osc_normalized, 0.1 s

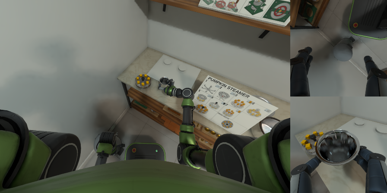R 613 -142 955, 83 25 -50, 29 -96 -1, 56, tips 0 -38 145, 12 37 147, -12 35 146. L 173 231 776, 27 9 -96, -96 -6 -28, 126, tips 0 75 145, 12 -74 147, -12 -74 147. Base. Camera 99 2 1645, 50 1 -87, 3 -100 0

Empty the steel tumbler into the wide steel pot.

[-0.126, -0.064, 0.036, 0.003, -0.004, -0.035, 0.34, 0.000, 0.000, 0.000, 0.000, 0.000, 0.000, 0.000, 0.000, 0.000, 0.000, 0.000, 0.000, 0.000, 0.000, 0.000, -1.00, 0.000, 0.000, 0.000, 0.000, 0.000, 0.000, 0.000, 0.000, 0.000, 0.000, 0.000, 0.000]
